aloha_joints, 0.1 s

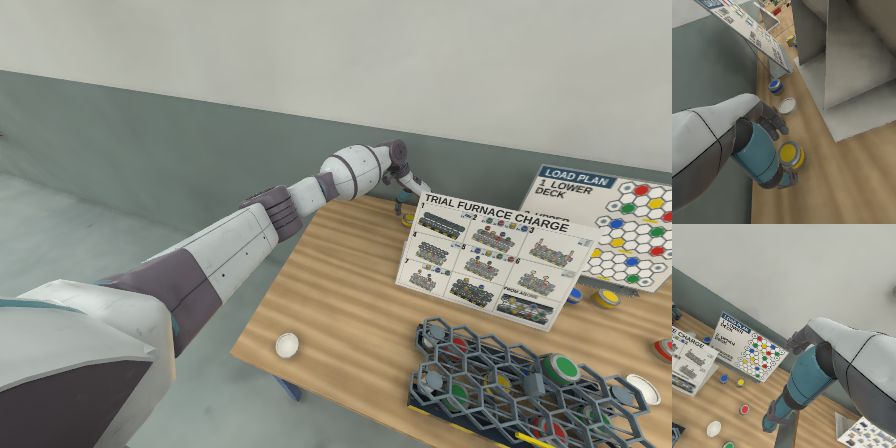R joints 17 107 18 90 105 -76 6, 565 -635 619, 0 0 -100, 100 0 0, 119, tips 21 -14 152, 30 130 154, 6 130 155. L joints 74 14 -58 52 84 -69 -58, 840 -17 62, 0 1 -100, -13 99 1, 65, tips 21 -16 153, 34 -101 154, 9 -101 155. Torso joints 545. Base. Head 20 46. Camera 135 27 675, 65 24 -72, 34 -94 0
[1.295, 0.240, -1.015, 0.906, 1.469, -1.204, -1.008, 0.55, 0.021, -0.016, 0.153, 0.034, -0.101, 0.154, 0.009, -0.101, 0.155, 0.303, 1.874, 0.317, 1.573, 1.839, -1.319, 0.099, 1.00, 0.021, -0.014, 0.152, 0.030, 0.130, 0.154, 0.006, 0.130, 0.155, 0.545, 0.000, 0.000, 0.000, 0.347, 0.803]

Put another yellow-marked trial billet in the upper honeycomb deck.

[1.279, 0.232, -1.013, 0.887, 1.463, -1.188, -1.028, 0.46, 0.021, -0.021, 0.153, 0.034, -0.096, 0.154, 0.009, -0.096, 0.155, 0.305, 1.873, 0.317, 1.574, 1.838, -1.320, 0.099, 1.00, 0.021, -0.014, 0.152, 0.030, 0.130, 0.154, 0.006, 0.130, 0.155, 0.545, 0.000, 0.000, 0.000, 0.347, 0.803]
